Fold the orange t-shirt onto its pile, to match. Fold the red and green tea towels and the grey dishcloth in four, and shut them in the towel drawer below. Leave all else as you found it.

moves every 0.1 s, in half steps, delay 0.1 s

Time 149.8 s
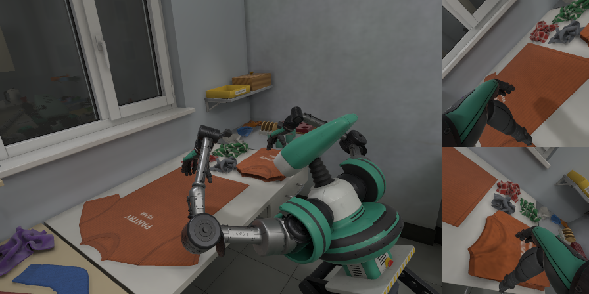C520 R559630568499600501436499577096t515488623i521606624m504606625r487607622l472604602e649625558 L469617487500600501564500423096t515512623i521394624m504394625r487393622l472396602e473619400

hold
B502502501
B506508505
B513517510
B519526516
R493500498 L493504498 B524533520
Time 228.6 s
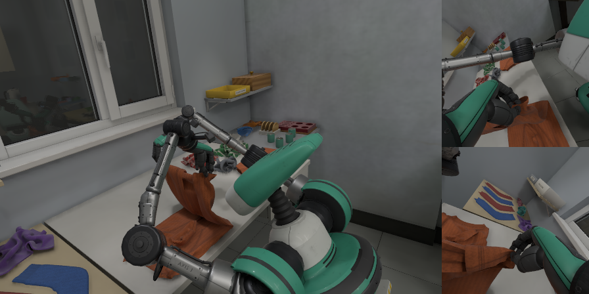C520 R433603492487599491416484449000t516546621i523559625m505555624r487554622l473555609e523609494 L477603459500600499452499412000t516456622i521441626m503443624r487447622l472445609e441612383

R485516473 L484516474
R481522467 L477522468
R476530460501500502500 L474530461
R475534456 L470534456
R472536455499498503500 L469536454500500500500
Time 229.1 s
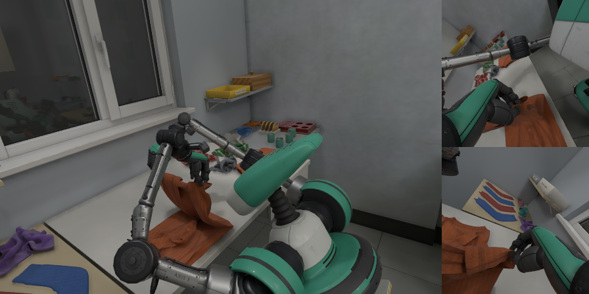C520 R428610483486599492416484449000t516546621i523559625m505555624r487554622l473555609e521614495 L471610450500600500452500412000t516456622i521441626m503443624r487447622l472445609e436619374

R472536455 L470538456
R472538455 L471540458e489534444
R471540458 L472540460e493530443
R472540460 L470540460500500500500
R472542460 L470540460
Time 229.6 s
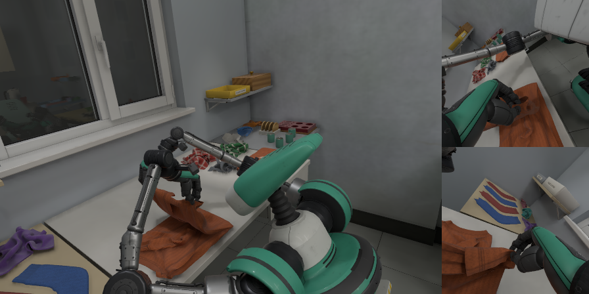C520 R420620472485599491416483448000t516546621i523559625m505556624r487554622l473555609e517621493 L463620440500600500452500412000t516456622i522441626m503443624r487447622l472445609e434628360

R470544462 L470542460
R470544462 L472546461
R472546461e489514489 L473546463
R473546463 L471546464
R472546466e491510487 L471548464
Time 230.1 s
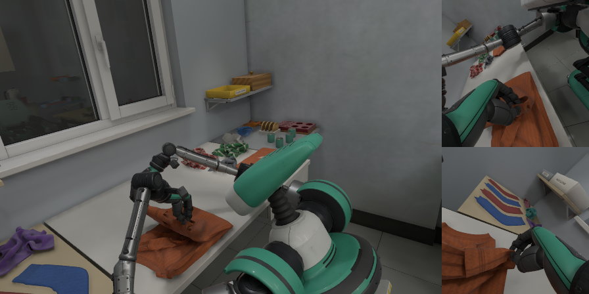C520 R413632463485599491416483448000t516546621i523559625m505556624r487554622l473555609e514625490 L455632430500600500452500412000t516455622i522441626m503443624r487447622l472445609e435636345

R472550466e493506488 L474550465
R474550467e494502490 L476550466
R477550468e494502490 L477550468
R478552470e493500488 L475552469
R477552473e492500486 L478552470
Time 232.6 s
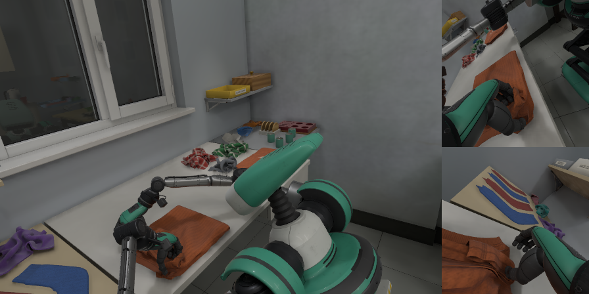C520 R402657449485598491416483448048t515513624i521577625m504576625r487577622l472579609e510627483 L445657416500600500452500412045t515483625i521423625m504423625r487423622l472422609e447641321

Rt501499501 L501500497
R498500494t501500501 L498500494
R494498490t501501501 L491500488
R486498482 L484500480
R482500475t501502500 L479500474
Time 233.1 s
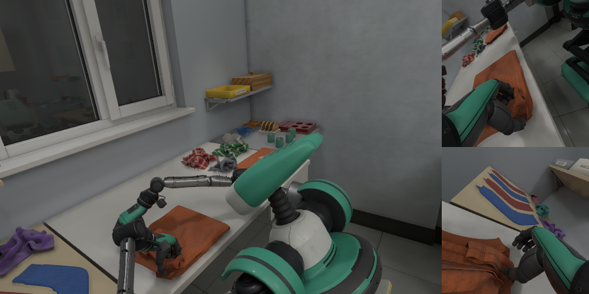C520 R401657447485598491416483448048t515514625i521577625m504576625r487577622l472579609e508627480 L443658414500600500452500412045t515483625i521424625m504423625r487423622l472421609e448640320

R480500469t500502500 L474500467
R476498466t500503500 L473498463
R472490461498502505500t500503500 L470492460
R474484461 L470486460
R484480474498500505500t500502500 L479482474
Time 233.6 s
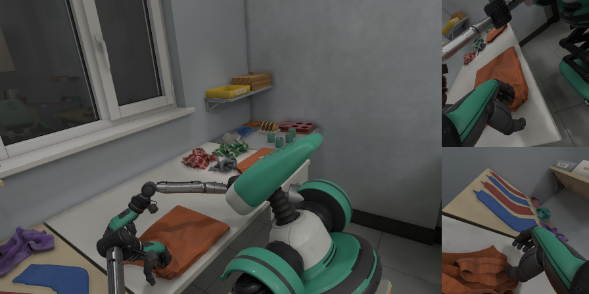C520 R394656438484598490416481449045t515517625i521577625m504576625r487577622l472579609e504627465 L436656405500600500452500412045t515483625i521424625m504423625r487423622l472421609e453638314

R495480487t500501500e500484478 L491480488500498500500
R501478502e504482500 L500478500500496500500
R504474509e505484502 L501476502498492501500e496496506
R507468508e505486502 L501472504500490500500e496492506
R511466511t500499500m500501500 L502468506500488500500r500499500l500499500
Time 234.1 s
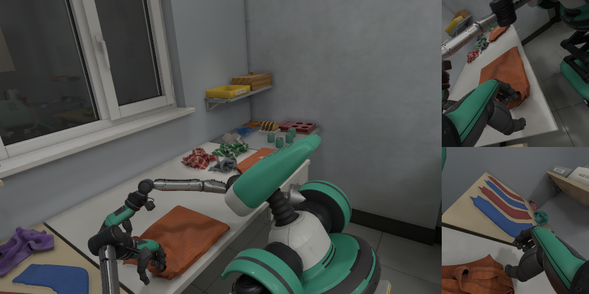C520 R394650438482598489417479449044t515517625i521577625m504576625r487577622l472579609e504623462 L434650404500600500457500410045t515483625i521424625m504423625r487423622l472421609e452637315

R515468516 L504470509500484500500
R518466523501500497500 L502466512500482500500
R526460529 L504462516500480500500
R532456533501500497500i500501500r500501500l500501500 L507458519500478500500t500501500i500499500
R537460539 L508460521500476500500
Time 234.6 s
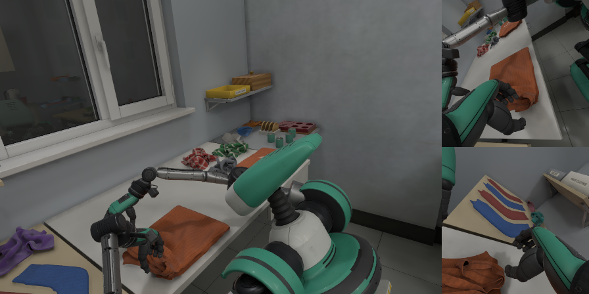C520 R400640444483598490416481449045t515517625i521577625m504577625r487577622l472579609e507618471 L435641407500600500472500404045t515483625i521423625m504423625r487423622l472421609e449637318

R536464538501500497500 L508464521500478500500
R530472533 L507472519500484500500
R522478524501500497500 L506480515500488500500
R512488515 L503488507
R506496504
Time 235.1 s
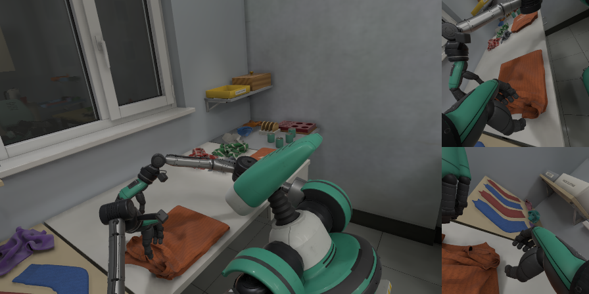C520 R406634451485598491416482449046t515517625i521577625m504577625r487578622l472580609e512614480 L437635411501600500486500401046t515484625i521423625m504423625r487423622l472420609e446637323

hold
hold
hold
B499495505
B497487513
B495477524
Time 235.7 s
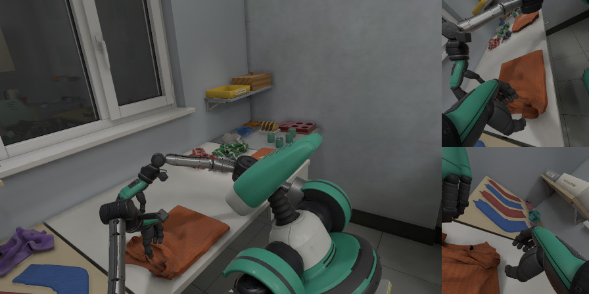C520 R407634450486599491417483447046t515517625i521577625m504577625r487578622l472580609e513614481 L437635410501600500487500401046t515484625i521423625m504423625r487423622l472420609e448637323

B493468533
B491459542
B490451550
B489444558
B488438564
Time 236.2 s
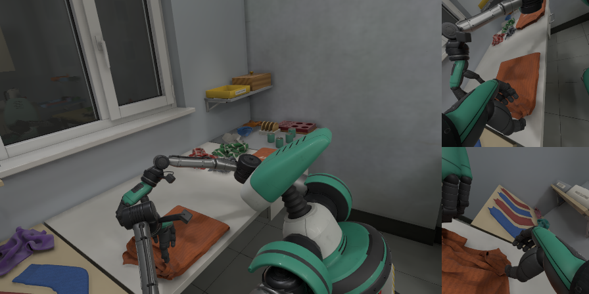C520 R415634439487599489426483435046t515517625i521577625m504577625r487578622l472580609e515614486 L452635404501600500503500400046t515484625i521423625m504423625r487423622l472420609e476637319

B488434568
B488430571
B487428572
B487428573
B487430572
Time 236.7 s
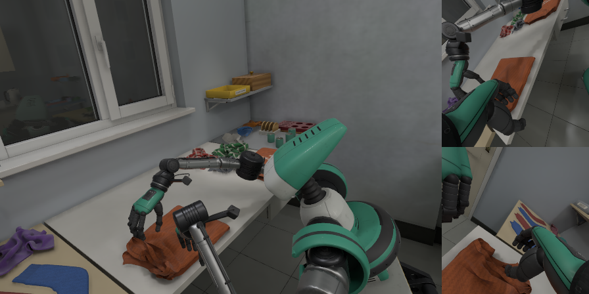C520 R433634425490598486445483418046t515517625i521577625m504577625r487578622l472580609e517614495 L477635401500600500528500404046t515484625i521423625m504423625r487423622l472420609e522637324

B488433569
B488437565
B489442559
B490448553
B491456545
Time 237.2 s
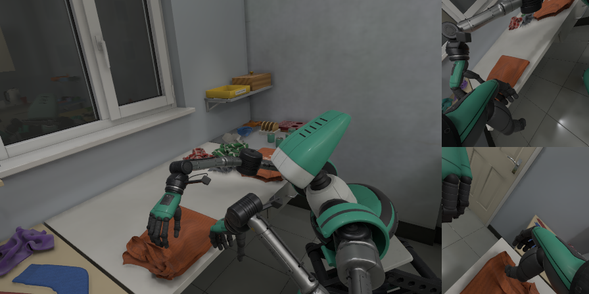C520 R450634416494598484465483408046t515517625i521577625m504577625r487578622l472580609e517614503 L499635402500600500548500413046t515484625i521423625m504423625r487423622l472420609e559637337

B492465536
B494475526
B497484516
B499493507
hold
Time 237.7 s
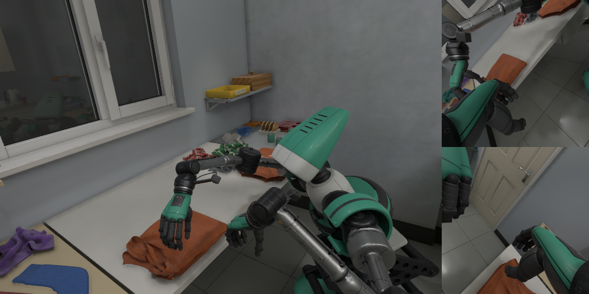C520 R457634413495598483473483405046t515517625i521577625m504577625r487578622l472580609e516614506 L507635404500600500556500417046t515484625i521423625m504423625r487423622l472420609e573637345

hold
hold
hold
hold
hold
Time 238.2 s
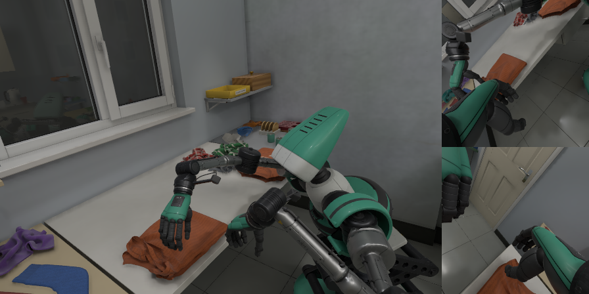C520 R457634413495598483472483405046t515517625i521577625m504577625r487578622l472580609e516614506 L507635404500600500556500417046t515484625i521423625m504423625r487423622l472420609e573637345

R501500502
R497498510 L498498507500496500500
R493498522 L495498515500490500500
R490500534502502499500 L490500523500482500500
R486500546 L486500529500476500500
R483500556504504499500 L482498537500472500500
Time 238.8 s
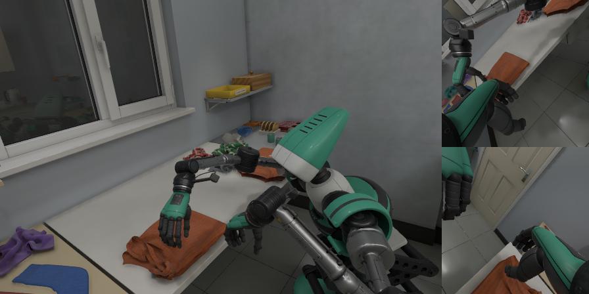C520 R456634418495599484472483406046t515517625i521577625m504577625r487578622l472580609e515614512 L505635407501600500563500422046t515484625i521423625m504423625r487423622l472420609e570637345

R481500563 L480498542498468501500
R480502565504502499500 L480498544499466503500
R481502567504502499500e496498545 L480500544501466502500
R484502564504504499500e498496544 L480500544501466502500
R484502564504504499500e499496541 L482498543500468500500
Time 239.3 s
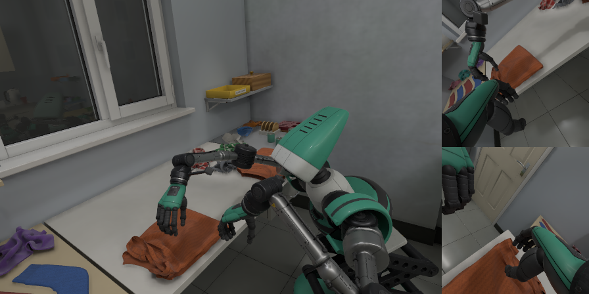C520 R450634434495599487469486406046t515517625i521577625m504577625r487578622l472580609e513614524 L500635418500600501583500444046t515484625i521423625m504423625r487423622l472420609e559636349

R485504561504502499500e500502539 L483498545498468501500
R485504561504502499500e502500538 L483500545498468501500
R487506561504502499500 L482500543500468500500
R487502561504502499500 L484498543500468500500
R490502557504502499500 L484498543501470502500
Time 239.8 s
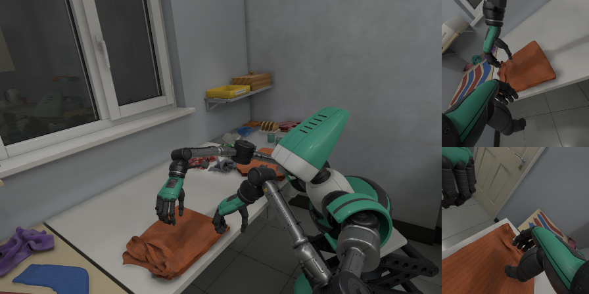C520 R446636451496599490467489406046t515517625i521577625m504577625r487578622l472580609e513615534 L495635429501600500595499470046t515484625i521423625m504423625r487423622l472420609e546633357

R489504556504502499500 L484500543499470503500
R489506556504502499500 L484502543500470500500e461474538
R491506555504504499500 L487504544500470500500e466464541
R493508554 L487504544500468500500e473460536
R495508553504502499500 L487506544499468503500e475458540
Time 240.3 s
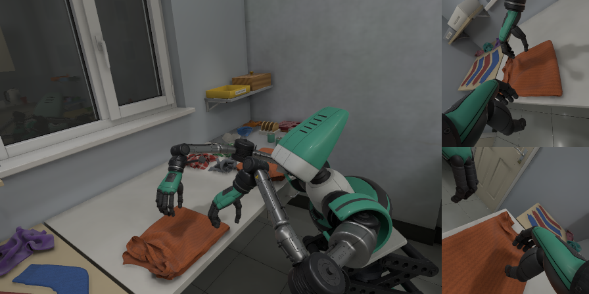C520 R443637465497600493464492407046t515517625i521577625m504577625r487578622l472580609e514616542 L491636440500600500600500497046t515484625i521423625m504423625r487423622l472420609e537625367

R493510554504502499500 L486508542499468503500e476458544
R493510554504502499500 L488512541500470500500e480456544
R495512553504502499500 L489514543500468500500e481454546
R498512550504502499500 L489514543500468500500e484454553
R498516550504502499500 L489516543500468500500e484458558
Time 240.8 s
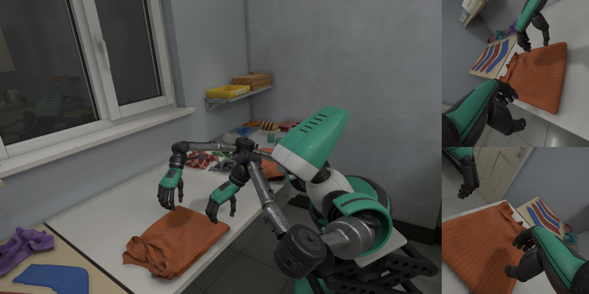C520 R442640479498600496462495407046t515517625i521577625m504577625r487578622l472580609e516617550 L487639451500600500597500525046t515484625i521423625m504423625r487423622l472420609e532614379

R496516551504502499500 L489518543501468502500e486460559
R497514548504502499500 L491518542501466502500e489462560
R501512547 L492518542501466502500e492462563
R501516542503502497500 L493518537500470500500e493470560
R499514537 L491516533500474500500e492482552
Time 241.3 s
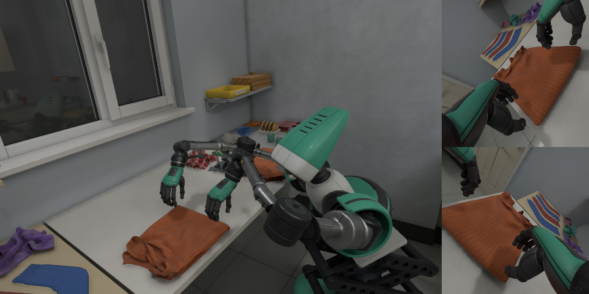C520 R441644492499600498461498408046t515517625i521577625m504577625r487578622l472580609e518620556 L485644462500600500585500553046t515484625i521423625m504423625r487423622l472420609e529604394

R500510528 L495512526500480500500
R503506518502500499500 L498508518500486500500
L499504509
R501500502
hold
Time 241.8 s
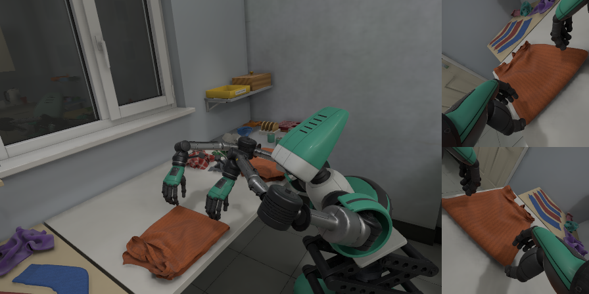C520 R441646497500600500460500408046t515517625i521577625m504577625r487578622l472580609e519621559 L483646467500600500577500564046t515484625i521423625m504423625r487423622l472420609e527604401

hold
R497514497497500503500 L501516497497498503500e505490502
R493532494493500505500 L501532497496496506500e507486506
R493542494493500503500 L499540498496494506500e503492507
R494540496494500502500 L499540498496496506500
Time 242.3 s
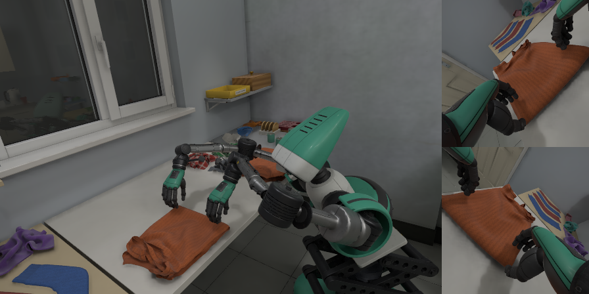C520 R440652496498600497460496408046t515517625i521577625m504577625r487578622l472580609e519624560 L483652466497600498575503566046t515484625i521423625m504423625r487423622l472420609e528602402

R497542497 L501542497497498503500
R499538498 L502538499
R500524500 L500524500
hold
hold
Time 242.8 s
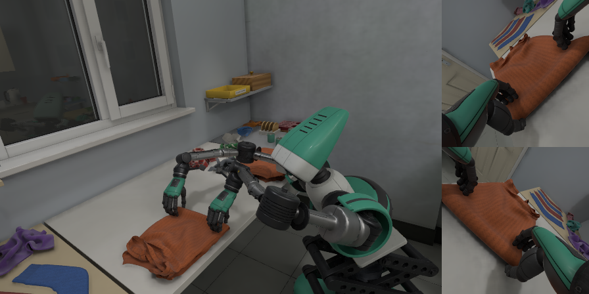C520 R439659496498600495460495408046t515517625i521577625m504577625r487578622l472580609e519627562 L483659466496600497575505566046t515484625i521423625m504423625r487423622l472420609e526605402

R502500499
hold
L502500499
R500502500 L502502499
R500504500m499500501 L500506500
R500508500 L500508500
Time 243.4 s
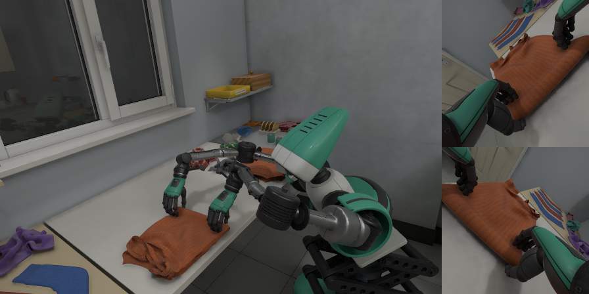C520 R439660496498600495460495408046t515517625i521577625m504577625r487578622l472580609e519628562 L483660466496600497575505566046t515484625i521423625m504423625r487423622l472420609e526605402

R500508500 L500508500
R502508499 L500508500
L500508500
R501506502i501500500m500501500 L500508500m500499500
R501508502 L500508500
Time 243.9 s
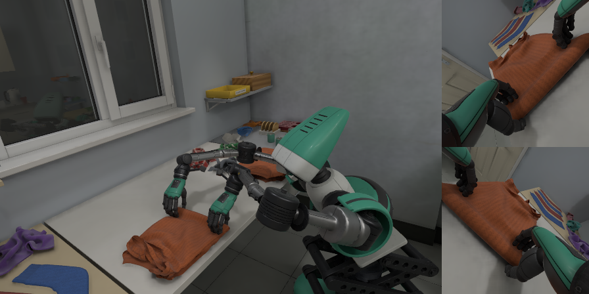C520 R439660495497600495460494408045t515517625i521577625m503576625r487578622l472580609e519628562 L483662466496600497575505566046t515484625i521423625m504423625r487423622l472420609e526606402

R500508500m501502500
hold
R500508500
R500508500t500502500i500497501m500498501r500497500l500497500 L499508498t500497500i500502501m500502501r500502500l500503500
R500510500t500504499i500498500m500500501r500495500l500495500 Lt500496499i500501500m500500501r500505500l500505500
Rt501511498i500495499m500498500r500495500l500495500 Lt501489498i500505499m500502500
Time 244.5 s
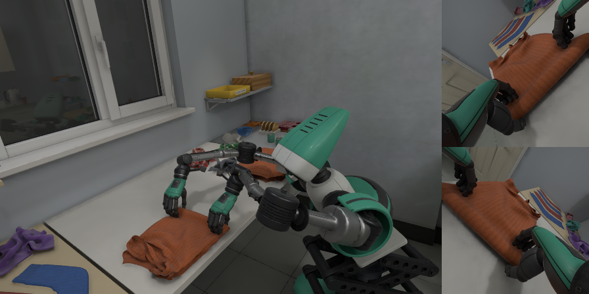C520 R439661495497600495460494408043t515518625i521576626m504576625r487575622l472577609e519628562 L483662466495600496575506566043t515482624i521423626m504424625r487424622l472423609e526606402

Rt500502500i500498500m500499500r500498500l500498500 Lt500498500i500502500m500501500r500502500l500502500
Rt500505500i500495500m500498500r500497500l500497500 Lt500496500i500504500m500502500r500503500l500503500
Rt500505499i500494499m500498500r500497500l500497500 Lt500493499i500506500m500503500
Rt500508498i500493499m500497500r500496500l500496500 Lt501489498i500508499m500504500r500503500
Rt501513497i500490499m500495500 Lt501483496i499512498m500506499r500503500l501502500
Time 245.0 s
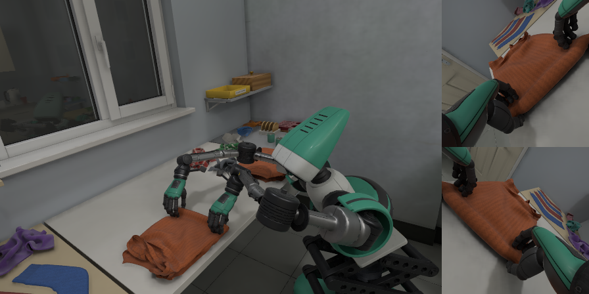C520 R439661495497600495460494408031t516527623i521572625m504574624r487570622l472572609e519628562 L483662465495600496575506566030t515471623i521427625m504426625r487429622l472427609e526606402

R501510502t501514497i500490499m500494500r500498500 L501508502t501483495i499514497m500507499r500503500l501503500
Rt502520494i500486497m500492499r500498500l501498500 Lt501484495i499514497m500507499r500504500l500504500
Rt501518494i499487497m500492499r500496500l501496500 Lt501487495i500512497m500507499r500504500l500504500
Rt501515495i499487497m500492499r500496500l500495500 Lt501489496i500511498m500506499r500504500l500504500
Rm500493499r500496500l500495500 Lt501489496i500511498m500506499r500503500l500503500
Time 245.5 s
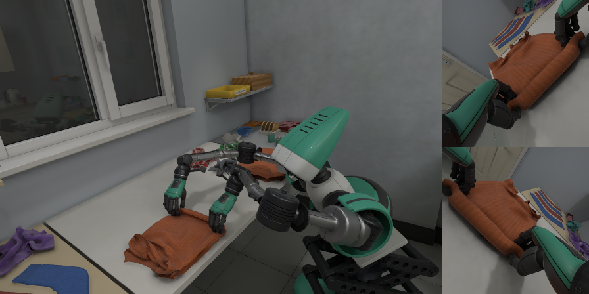C520 R439661495497600495461494408008t517542620i520564624m504567624r487565622l473567609e519628562 L483662466495600496575506566009t517458620i521436624m504433624r487435622l472433609e526606402

Rt501513494i500487496m500492498r500496500l500496500 Lt501487495i500512497m500507499r500503500l500503500
Rt501514494i500486496r500496500l500497500 L501510502t501486494i500513496m500507499r500503500l500503500
Rt501515494m501493499l500498500 Lt501485494i500514496m500507499r500503500l500503500
R499512503m501493499l500498500 Lt501485493m501507498r500503500l500503500
Rt501516493i499486496m500492499r500498500l500498500 L501508502t501484493i499514496m501507498
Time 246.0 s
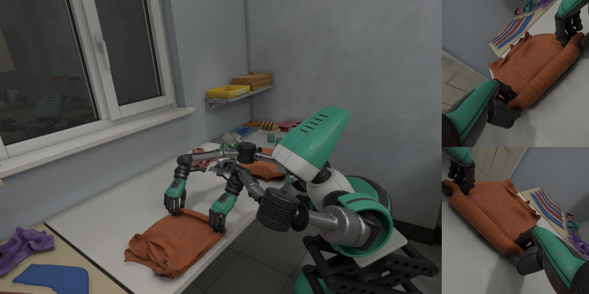C520 R439661495497600495460494408006t517542621i521563625m504564624r487561622l472562609e519628562 L483662466495600496574506566007t518458621i521437625m504436624r487439622l472438609e526606402

Ri499485495m500492498r500498500l500498500 Li499515496m500508498r500502499l500502500
R499512503t501517492r500498500l500498500
Ri500484495m501491497r500498500 L500510500t500483492i500515495r500502500l500502500
Lt500482492i500516495m501508498r500502500
Rt501518492l500499500
Rr500498499 L501508502r500502500l500501500
R499512503l500499500 Lt501480491m500508497l500501500
Ri499484494 Li499516494r500502500
Ll500501500
Rt501519491 Lm501508497
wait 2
Li499517494m500508497
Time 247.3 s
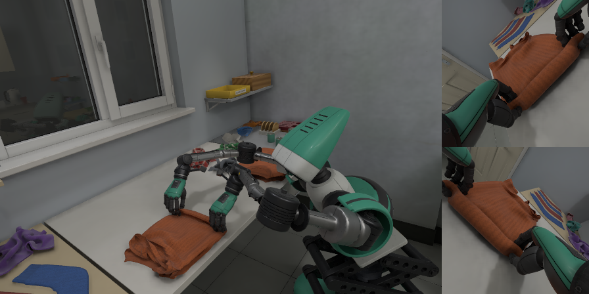C520 R439661495497600495461494408005t518542621i521562625m505563624r487557621l472559609e519628562 L483662466495600496575506566005t518458622i520438625m504439625r487443622l472442609e526606402

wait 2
L500510500
R499508503 L500506500l500501500
R497500503 L500498500
R497490503 L499484498r500502499
R497472503499500498500 L497466497499500498500
R496454501497502499500m500492498 L496450495498500501500m500507497
R497440497496502501500l500499500 L495438493496500501500
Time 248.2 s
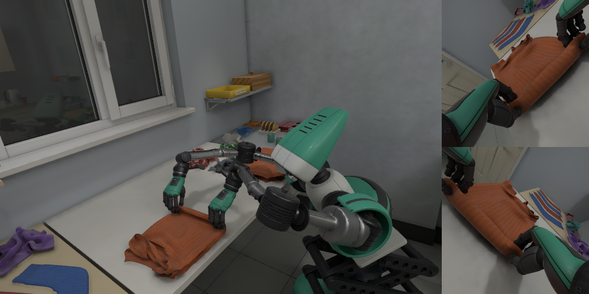C520 R439655496498600494460494409004t518542621i521562625m505561624r487557621l472559609e518627561 L482655465496600496575506566004t518458622i520439625m504440624r487444621l472443609e527604402

R495434493493504503500 L494432490495500504500t501479491
R492432490489506504500t501520491i499483494r500499500 L491430487494500507500i500517494e520468501
R488432490487508505500 L488430485493502509500m501507498e522468500
R486430486484508508500r500498500e502478493 L488430485493502509500t501479490r501501500l500501500e521470498
R487430483482510509500m500492497l500499500e502476495 L487432483491502510500i499519493m501508497r501502500
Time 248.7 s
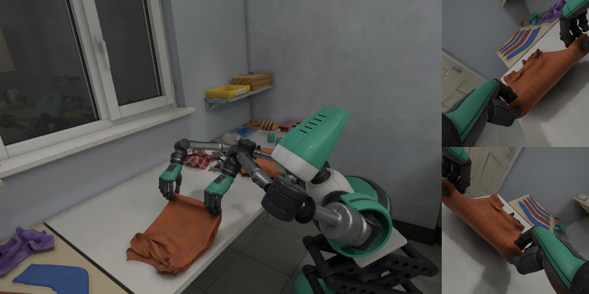C520 R436638493493599484456483412004t517542622i520562625m504561625r487557622l472558609e518622558 L479638462490599491575514565003t518457622i521438626m504440625r487444621l472443609e531597402

R487432483483510511500i500482494 L488432481491502510500
R488434485485510510500 L488432481491504510500
R486434486485510510500t501520491 L486432482492504512500m500508497
R486430486485510510500t501521490i499482493m500491496r501498500l500499500 L486432482492504512500l500501500
R488432485485512510500 L486434482491504510500
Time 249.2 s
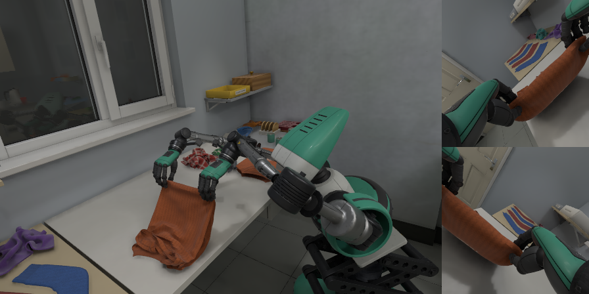C520 R432620488483594471451467420004t517542622i521562626m504561625r487556622l472557609e519617556 L476620457480597483575526561003t518457622i519438626m504441625r488446622l472444609e536591401

R488432485487512509500 L486432482493506509500t501478489e523478498
R486434486487512511500e504476488 L486432482493506509500e525478497
R488432485487510511500 L488432481492506512500e522480496
R488432485485510512500 L488432481492506512500e518484495
R489432487485512510500 L489432483492508512500e518484495
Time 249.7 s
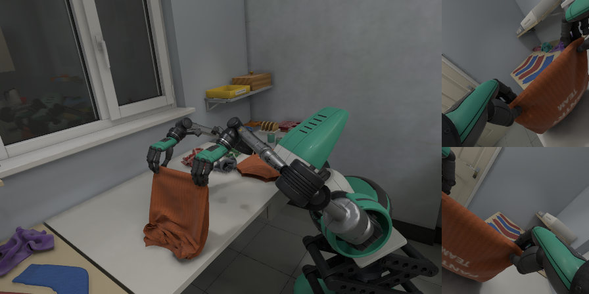C520 R429602484472588462447453429004t517542622i520562626m503560625r488555622l472556609e519611553 L472602452471593478576536555003t518457622i519438626m503441625r488446622l472445609e541586401

R489434489485512510500 L488434485492508512500e510492498
R491434488487512511500 L490432485492506512500e502498499
R492432490487512511500 L491432487492506512500e503498501
R492430490485512512500 L492430486492506514500e501498502
R493430492486512514500 L493430488492506514500e499500503
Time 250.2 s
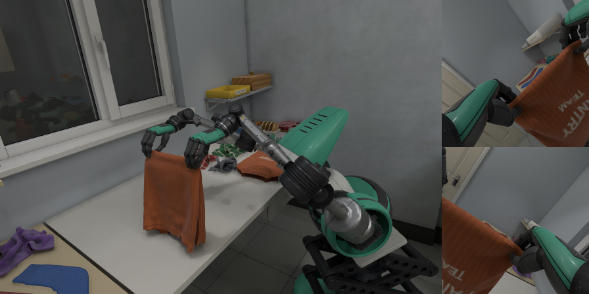C520 R426584481460580455445440442004t517542622i520562626m503560625r488556622l472556609e520606549 L468584448460588474575548547003t518457622i519438626m503441625r488446622l472445609e543584401

R493432492488512513500 L494432490492506514500e498502505
R495438491490512512500 L495438491494506513500e498500505
R496448495489510511500 L497448493494504511500e500498504
R499458496491508510500 L498460494495502508500e500498504
R499474498494506507500 L499472498496502506500e500500504
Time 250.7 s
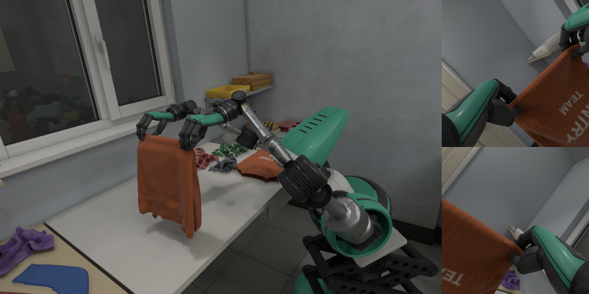C520 R425569479448571452447430453003t516543622i520562626m503560625r488556622l472556609e522602546 L467569446451582471571557541003t518457622i519438626m503441625r488446622l472445609e542584403

hold
R498494501
hold
hold
hold
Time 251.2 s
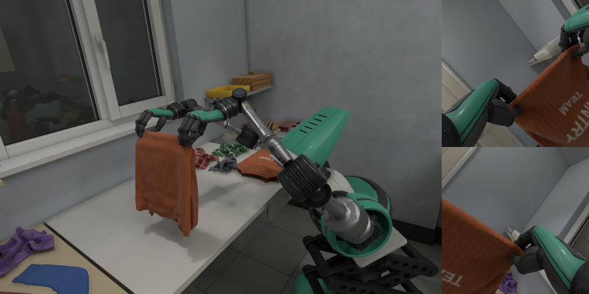C520 R424568479447570452447428454003t516543621i520562626m503560625r488556622l472556609e522601545 L466568446450582471571558540003t518457622i519438626m503441625r488446622l472445609e542584403

L502498499
hold
hold
hold
Rr500498499
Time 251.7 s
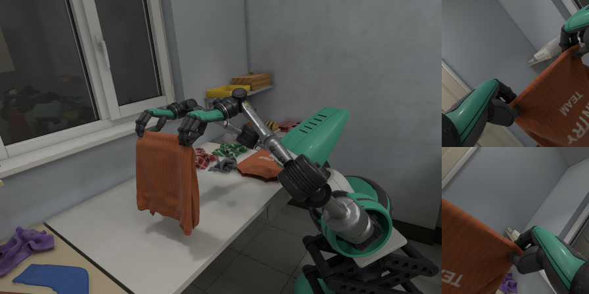C520 R424568479447570452447428454003t516543621i520562626m503561625r488556622l472556609e522601545 L466568446450582471571558540003t518457622i519438626m503441625r488446622l472445609e542584403

hold
hold
hold
hold
hold
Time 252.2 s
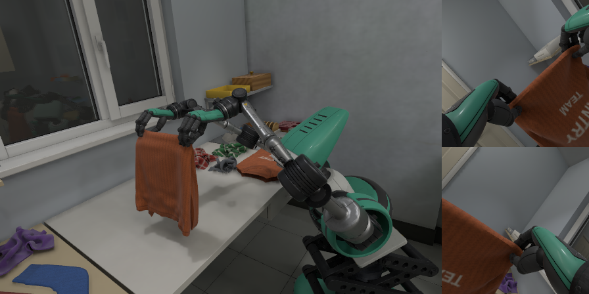C520 R424568479447570452447428454003t516543621i520562626m503561625r487555622l472556609e522601545 L466568446450582471571558540003t518457622i519438626m503441625r488446622l472445609e542584403

hold
hold
hold
R507498495 L502498489501502502500
R513498491502502499500 L501498476501506502500e495514470
R524496484 L501498459501508502500e491522454
